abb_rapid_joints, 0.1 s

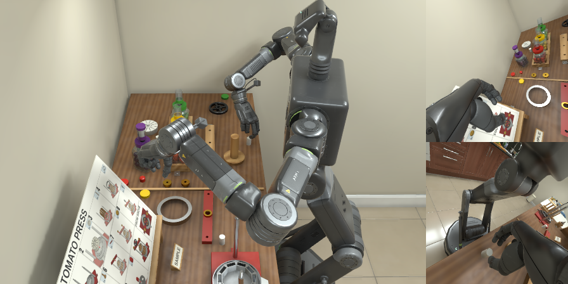R joints 50 74 -78 125 104 -69 -89, 205 -241 64, -1 0 -100, -64 77 0, 30, tips 15 24 124, 24 69 126, 6 70 125, -10 40 66, -21 39 60. L joints 89 79 -68 111 99 -73 -1, 417 330 334, 0 0 -100, -82 57 0, 26, tips 14 -26 124, 24 -67 125, 6 -67 125, -10 -40 66, -22 -39 60. Torso joints 387. Base. Camera 111 1220 1191, 13 -77 -63, -99 -17 0
T_ROB_R: MoveAbsJ [49.6,73.9,-78.3,124.6,103.8,-69.5,-89.0], vmax, fine, tool0;
T_ROB_R: g_MoveTo 29.9;
T_ROB_R: Set_thumb [15.0,24.4,123.9];
T_ROB_R: Set_index [24.1,69.0,125.7];
T_ROB_R: Set_middle [6.3,69.6,124.9];
T_ROB_R: Set_ring [-9.9,40.3,66.3];
T_ROB_R: Set_little [-21.4,39.1,59.7];
T_ROB_L: MoveAbsJ [88.9,79.0,-67.7,111.0,98.5,-72.6,-1.2], vmax, fine, tool0;
T_ROB_L: g_MoveTo 25.7;
T_ROB_L: Set_thumb [14.4,-26.4,124.2];
T_ROB_L: Set_index [23.7,-66.9,125.4];
T_ROB_L: Set_middle [6.2,-67.2,125.2];
T_ROB_L: Set_ring [-10.2,-39.9,65.9];
T_ROB_L: Set_little [-21.6,-38.7,59.5];
Set_torso [386.9];
Set_base [0.0,0.0,0.0];

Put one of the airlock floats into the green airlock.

T_ROB_R: MoveAbsJ [48.6,73.0,-78.8,123.3,103.0,-68.7,-89.8], vmax, fine, tool0;
T_ROB_R: g_MoveTo 29.0;
T_ROB_R: Set_thumb [15.1,25.3,124.4];
T_ROB_R: Set_index [24.1,67.0,125.7];
T_ROB_R: Set_middle [6.3,68.7,125.4];
T_ROB_R: Set_ring [-9.9,40.3,66.6];
T_ROB_R: Set_little [-21.2,39.1,60.1];
T_ROB_L: g_MoveTo 26.2;
T_ROB_L: Set_thumb [14.6,-26.2,124.2];
T_ROB_L: Set_index [23.7,-67.0,125.4];
T_ROB_L: Set_middle [6.2,-67.1,125.3];
T_ROB_L: Set_ring [-10.2,-39.8,65.9];
T_ROB_L: Set_little [-21.3,-38.7,59.5];
Set_base [0.2,0.0,0.0];
